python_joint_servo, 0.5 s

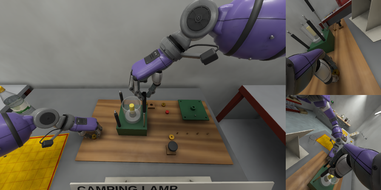R joints 130 41 -96 110 124 -55 -39, 417 -4 1029, -1 6 -100, -17 98 6, 8, tips 15 34 124, 23 56 125, 7 58 125, -10 40 63. L joints 61 70 -63 106 94 -41 -51, 401 236 756, 0 0 -100, -34 94 0, 15, tips 14 -28 125, 24 -59 126, 6 -56 126, -10 -43 56. Torso joints 407. Base. Head 0 47. Camera 174 0 1287, 68 0 -73, 0 -100 0
right.servo_j([2.276, 0.708, -1.683, 1.919, 2.159, -0.960, -0.685])
right.gripper.move(0.008)
right.move_thumb(0.015, 0.034, 0.124)
right.move_index(0.023, 0.056, 0.125)
right.move_middle(0.007, 0.058, 0.125)
right.move_ring(-0.010, 0.040, 0.063)
left.servo_j([1.059, 1.217, -1.096, 1.855, 1.648, -0.717, -0.898])
left.gripper.move(0.015)
left.move_thumb(0.014, -0.028, 0.125)
left.move_index(0.024, -0.059, 0.126)
left.move_middle(0.006, -0.056, 0.126)
left.move_ring(-0.010, -0.043, 0.056)
torso.move(0.407)
base.move(0.000, 0.000, 0.000)
head.move(0.002, 0.820)

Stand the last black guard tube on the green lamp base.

right.servo_j([2.271, 0.721, -1.711, 1.955, 2.100, -0.900, -0.608])
right.gripper.move(0.000)
right.move_thumb(0.015, 0.037, 0.123)
right.move_index(0.024, 0.055, 0.125)
right.move_middle(0.007, 0.056, 0.125)
left.gripper.move(0.000)
left.move_thumb(0.016, -0.048, 0.119)
left.move_index(0.022, -0.048, 0.121)
left.move_middle(0.006, -0.048, 0.123)
